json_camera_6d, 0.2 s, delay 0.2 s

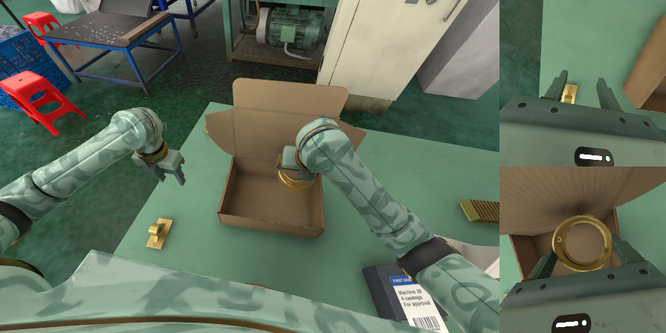R 137 5 530, 6 19 98, 99 14 -8, 96. L -233 38 570, 1 57 82, 98 16 -12, 54. Base. Head 11 54. Camera 608, 0 -58 -81
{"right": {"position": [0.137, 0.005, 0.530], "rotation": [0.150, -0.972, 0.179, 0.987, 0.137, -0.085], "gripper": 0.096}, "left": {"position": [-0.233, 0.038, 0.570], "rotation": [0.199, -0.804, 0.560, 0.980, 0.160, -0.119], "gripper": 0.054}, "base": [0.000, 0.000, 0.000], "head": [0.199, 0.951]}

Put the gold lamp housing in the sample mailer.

{"right": {"position": [0.137, 0.042, 0.583], "rotation": [0.150, -0.972, 0.179, 0.987, 0.137, -0.084], "gripper": 0.086}, "left": {"position": [-0.233, 0.038, 0.570], "rotation": [0.199, -0.804, 0.560, 0.980, 0.160, -0.118], "gripper": 0.054}, "base": [0.000, 0.000, 0.000], "head": [0.199, 0.950]}
